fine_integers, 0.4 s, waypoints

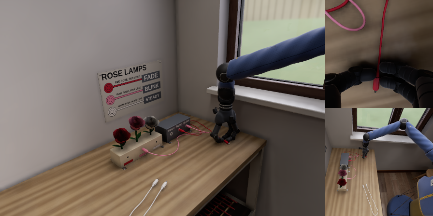R 858 -436 1, -1 0 -100, -3 -100 0, 5, tips 0 -17 158, 15 10 159, -15 12 159. Base. Camera 126 243 583, 84 -39 -37, -44 -89 -6
85768,-43632,111,31373,-539,-233,526,0,-1659,15752,1517,985,15897,-1517,1249,15932,0,0,0

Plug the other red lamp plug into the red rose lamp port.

85632,-43580,-224,31410,-539,-351,0,0,-1187,15602,1517,701,15794,-1517,856,15780,-26,54,1
